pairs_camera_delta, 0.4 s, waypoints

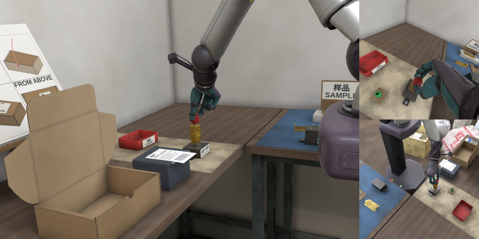R 46 -12 1238, -26 89 37, 39 -25 89, 21, tips 15 29 124, 25 64 125, 6 67 125, -10 41 56, -22 41 51. Base. Camera 431, -6 -97 -25

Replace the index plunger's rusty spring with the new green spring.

position x=-1 y=-18 z=-5 rotation rx=+0.1 ry=-0.1 rz=+0.1 grip=-15 thumb thumb_x=+5 thumb_y=+35 thumb_z=-16 index index_x=-4 index_y=-20 index_z=-8 middle middle_x=-1 middle_y=-19 middle_z=-9 ring ring_x=+0 ring_y=+2 ring_z=-1 little little_x=+0 little_y=+0 little_z=+0 | base forward=+0 left=+0 turn_left=+0.0
